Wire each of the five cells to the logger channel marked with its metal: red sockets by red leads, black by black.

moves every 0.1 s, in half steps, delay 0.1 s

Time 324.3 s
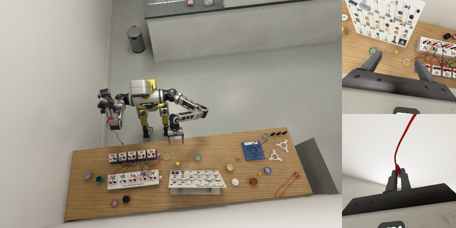C566 R402731349534473410562579500011e378814375 L490845339502580439400501497089e544837396

B500500452
B500500458
B500500464
R502500499 B500500471
L502500501 B500500479
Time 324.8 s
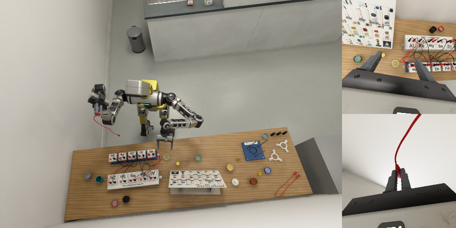C566 R385731355519473406561579490011e367814384 L470845331492579440401501513089e534838380

B500500486
L502500501 B500500493
hold
hold
hold
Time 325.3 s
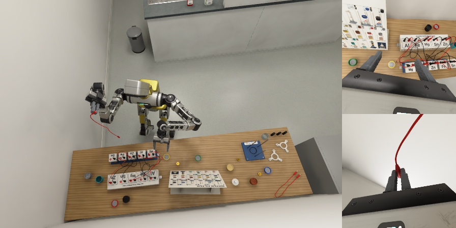C566 R382731356516473405561579488011e365814386 L466845330490579440401500517089e532838378

hold
hold
L498500499
L485504500500506500500
L456510500500518500500
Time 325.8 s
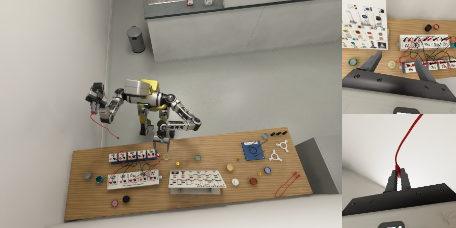C566 R382731356516473405561579488011e365814386 L466845329490579440402500517089e531838377

L419516500502532499500e466498474
L382524506502544499500e448498462
L352530516500556500500e431504456
L333538534500564500500e421506455
L323540552499570502500e412504458
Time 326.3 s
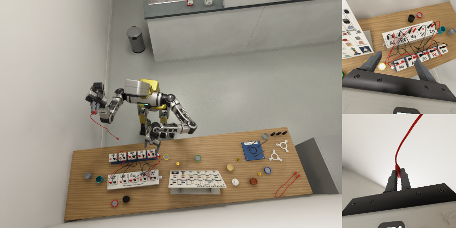C566 R382731356516473405561579488011e365814386 L437851332469580449415501552089e516838368

L323538568499570504500e408504464
L336538580498566506500e411512471
L356534584498560506500e417512478
L382528579498552508500e425508487
L411522566498540506500e442508492
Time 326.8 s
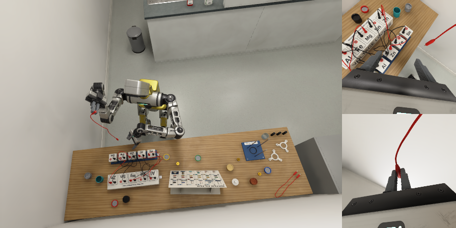C566 R382731356516474405561579488011e365814386 L395861351444579474458500591089e493840361

L443514546498526506500e464506496
L472506525499512504500
hold
hold
hold
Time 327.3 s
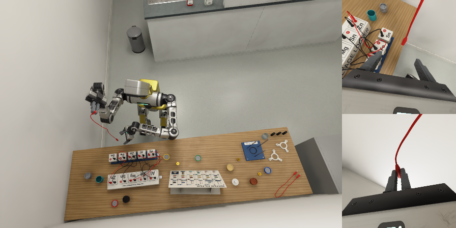C566 R382731356516473405561579488011e365814386 L385864360438577483473500596089e488841360

hold
hold
hold
hold
hold
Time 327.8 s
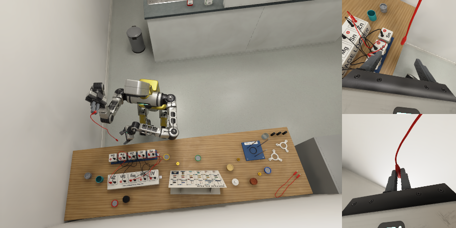C566 R382731356516473405561579488011e365814386 L385863360438576483473500596089e488841360

hold
hold
hold
hold
hold
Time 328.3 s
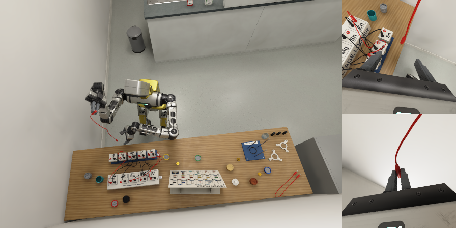C566 R382731356516473405561579488011e365814386 L385863360438577483473500596089e488841360

hold
hold
L482510497498500499470
L462520495496500499460
L452522493496500499468
L455516491
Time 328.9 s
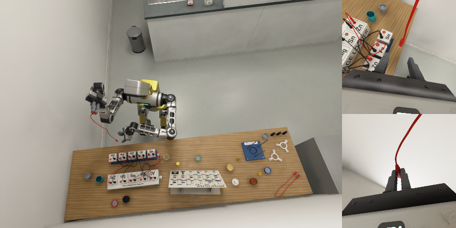C566 R382731356516473405561579488011e365814386 L378867359438577481473502596040e482841360

L459510490
L462506489
L463506490
L467504491499500502500
L481502495
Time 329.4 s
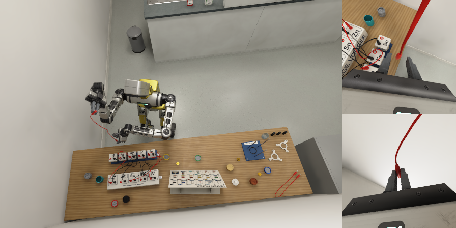C566 R382731356516473405561579488011e365814386 L368869356438576481473502596040e473842361

hold
L500500500
hold
hold
hold
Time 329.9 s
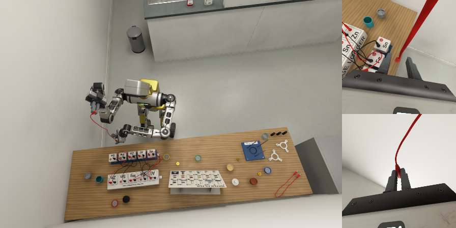C566 R382731356516473405561579488011e365814386 L368869356438576481473502596040e472842361

hold
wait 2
L497498495
L496498493500500500460
L497500495
hold
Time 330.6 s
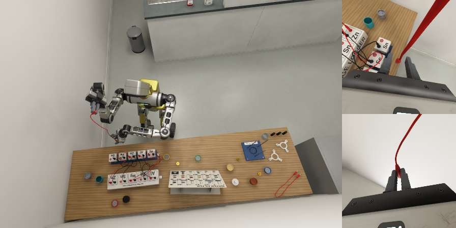C566 R382731356516473405561579488011e365814386 L367868355438576481473502596010e471842361

hold
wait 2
R511524474501500502500 L516504473504488495500
R527546443501500504500 L533506441508472488500
R538560409502500509500 L553510409513456483500
R543560394505500512500 L564510391514444481500e506474502
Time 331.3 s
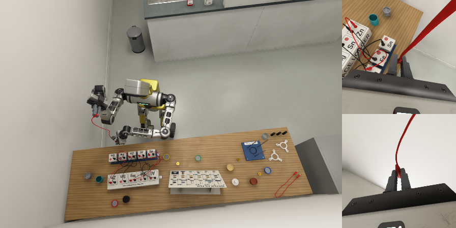C566 R386737348516474405559580489011e367823382 L372869347445580476461500592010e472841361

R542558387506500514500 L573506383509438484500e506474502
R543556385505500518500 L575502382504438487500e501476502
R541554385507498521500 L579498383501436490500
R536548388507498521500 L579490383495436495500
R531526390506498523500 L580484387492436498500
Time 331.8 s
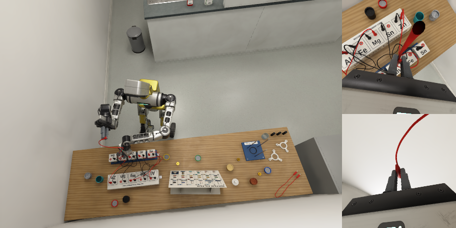C566 R396752318520483404546589494011e371832380 L391870316474587458417502556010e472835362

R528506394506498523500 L579480391487438501500
R522492407507498521500 L571478404484446504500
R516490421505498520500 L561476416484452506500
R509506432503498519500 L554490426484458506500
R498540439505498518500 L550522433484462506500
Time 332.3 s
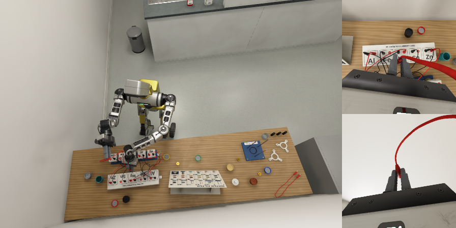C566 R403754292524493403528596500011e376817384 L410865290498581442400503508010e469833363

R486574453505498518500 L539556449488472505500e497526497
R475598472505498518500e463576475 L523580471493484502500e503534497
R465608490504498516500 L508590488
R465610500504496514500 L501594498
R472602503504498509500 L500588500
